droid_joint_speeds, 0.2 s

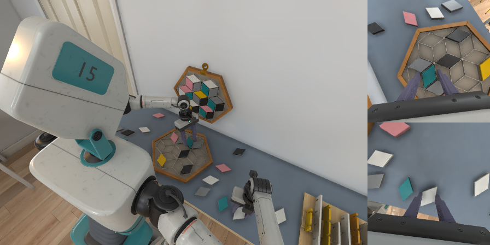R joints 70 112 -83 127 -91 77 13, 247 -479 24, 0 0 -100, 4 -100 0, 43. L joints 87 -6 -90 57 -81 80 -54, 486 -122 45, -10 -22 -97, -90 43 0, 58. Torso joints 314. Base. Camera -75 -358 834, 62 31 -72, 45 -89 0

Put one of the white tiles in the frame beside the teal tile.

[0.09, -0.05, 0.37, 0.07, 0.22, 0.38, 0.24, 0.74, 0.18, 0.29, 0.06, 0.46, 0.05, 0.10, 0.33, 0.55, 0.000, 0.000, 0.000, 0.00]
